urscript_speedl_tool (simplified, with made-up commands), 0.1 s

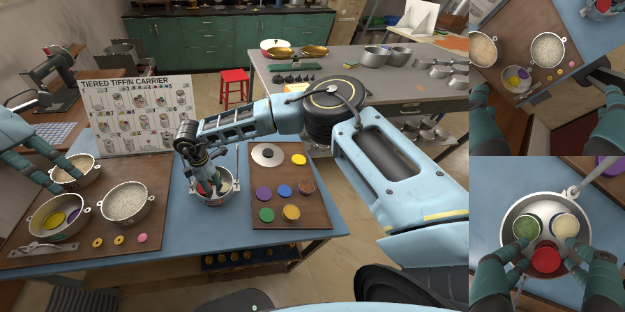R -86 517 338, 10 99 6, 55 0 -83, 52, tips 19 -34 131, 19 35 131, -19 36 131, -19 -35 131. L -379 287 224, 0 100 0, 88 0 -47, 112, tips 19 86 119, 19 -87 118, -19 -85 119, -19 86 119. Base. Head -15 48. Camera 581, 0 75 67, 100 0 0

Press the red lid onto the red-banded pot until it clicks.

right: speedl(in_tool([0.007, 0.004, -0.022, 0.00, 0.00, 0.00]), a=5)
right: rq_move(153)
right: set_thumb([0.000, 0.072, 0.000])
right: set_index([0.000, -0.064, 0.000])
right: set_middle([0.000, -0.069, -0.001])
right: set_ring([0.000, 0.059, 0.000])
left: speedl(in_tool([0.000, 0.000, 0.000, 0.00, 0.00, 0.00]), a=5)
left: rq_move(0)
left: set_thumb([0.000, 0.000, 0.000])
left: set_index([0.000, 0.000, 0.000])
left: set_middle([0.000, 0.000, 0.000])
left: set_ring([0.000, 0.000, 0.000])
set_base([0.000, 0.000, 0.00])
set_head([0.00, 0.00])
